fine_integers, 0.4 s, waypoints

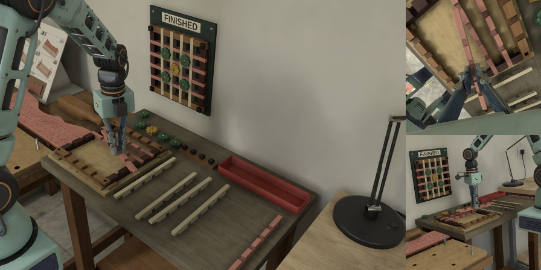R 429 98 76, 0 -1 -100, 95 -30 0, 11. Base. Camera -151 -636 725, 67 50 -55, 62 -78 5
42892,9779,7594,25304,18565,-65,1087,0,0,0

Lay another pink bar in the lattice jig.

42964,15463,7194,22651,21699,55,610,-34,-32,0
